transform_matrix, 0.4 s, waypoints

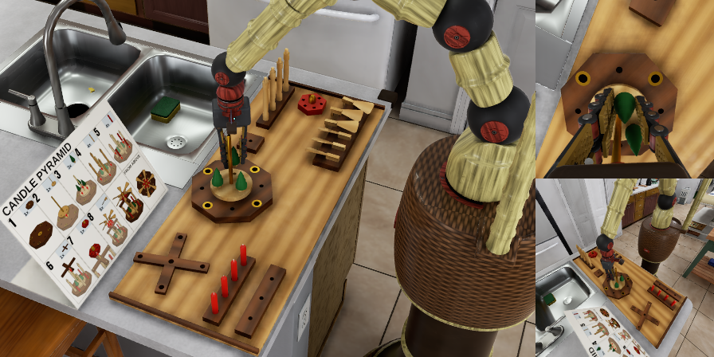R 645 -14 103, -1 0 -100, -90 -43 1, 28. Base. Camera 94 1247 1385, 24 -67 -70, -94 -34 0
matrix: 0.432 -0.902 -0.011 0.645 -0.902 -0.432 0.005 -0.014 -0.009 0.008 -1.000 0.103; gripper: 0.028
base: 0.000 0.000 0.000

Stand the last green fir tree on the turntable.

matrix: 0.432 -0.902 -0.009 0.644 -0.902 -0.432 0.005 -0.014 -0.009 0.006 -1.000 0.097; gripper: 0.023
